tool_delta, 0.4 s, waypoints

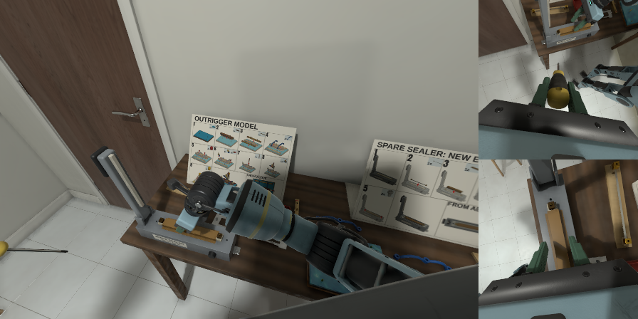R -172 540 324, -45 88 13, 27 0 96, 42. L -436 289 130, 33 88 34, 71 0 -71, 33. Base. Head -10 41. Camera 642, 0 66 75, 100 0 0

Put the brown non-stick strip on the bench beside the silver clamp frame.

R494500510500500500492 L500499500500500500467 B500500500 E500500
